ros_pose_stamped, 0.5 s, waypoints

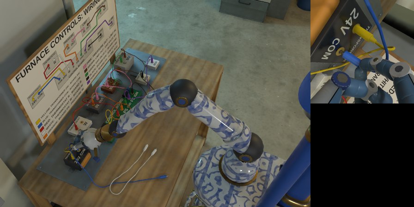R 732 187 936, 76 26 -60, 59 13 80, 11, tips 0 28 101, 7 1 142, -6 1 142. Base. Camera 138 685 2071, 26 -58 -77, -91 -41 1
pose: {position: {x: 0.7319, y: 0.1872, z: 0.9358}, orientation: {x: 0.544, y: 0.710, z: 0.372, w: 0.248}}
gripper: {position: 0.0112}
thumb: {thumb_x: 0.0000, thumb_y: 0.0278, thumb_z: 0.1014}
index: {index_x: 0.0068, index_y: 0.0005, index_z: 0.1424}
middle: {middle_x: -0.0060, middle_y: 0.0010, middle_z: 0.1423}
base: {forward: 0.0000, left: 0.0000, turn_left: 0.000}

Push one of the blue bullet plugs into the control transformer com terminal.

pose: {position: {x: 0.7249, y: 0.1854, z: 0.9324}, orientation: {x: 0.544, y: 0.711, z: 0.370, w: 0.246}}
gripper: {position: 0.0132}
thumb: {thumb_x: 0.0000, thumb_y: 0.0277, thumb_z: 0.1015}
index: {index_x: -0.0066, index_y: -0.0029, index_z: 0.1341}
middle: {middle_x: 0.0077, middle_y: -0.0029, middle_z: 0.1337}
